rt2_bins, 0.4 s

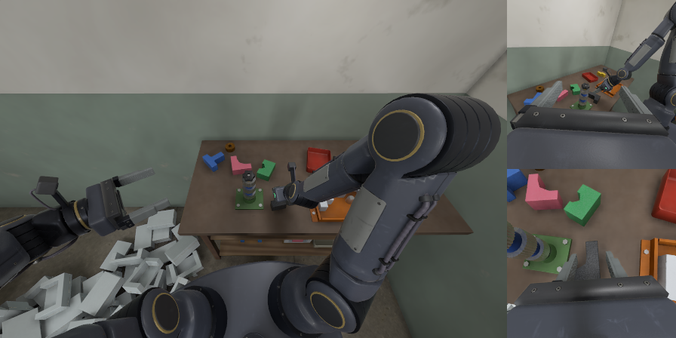R 415 -190 84, 59 4 -81, 6 -100 0, 54. L 317 176 348, 45 -88 -13, -88 -46 10, 110. Camera 47 -12 700, 63 -11 -77, -17 -99 0

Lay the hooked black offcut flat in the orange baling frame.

0 134 130 110 128 128 128 131 128 128 128 128 128 128 0
